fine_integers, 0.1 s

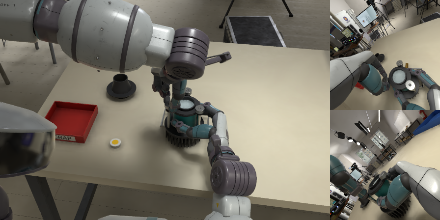R 696 -242 71, 57 80 -20, 82 -58 3, 58, tips 26 19 153, 31 97 154, 7 97 154. L 679 -194 136, 0 0 -100, -85 -53 1, 7, tips 21 -38 152, 24 -76 154, 9 -54 88. Base. Camera -39 -234 746, 75 5 -66, 7 -100 0
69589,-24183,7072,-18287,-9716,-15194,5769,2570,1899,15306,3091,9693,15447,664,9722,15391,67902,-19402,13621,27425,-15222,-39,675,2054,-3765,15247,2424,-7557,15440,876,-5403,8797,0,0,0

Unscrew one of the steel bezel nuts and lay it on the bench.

69768,-24214,6046,-18375,-9563,-14934,4318,2467,5966,14199,2901,6907,14836,589,8188,15038,68016,-19483,13774,27710,-14721,-123,0,2246,-4827,14980,2583,-6414,15077,876,-5393,8399,-3,-18,-2
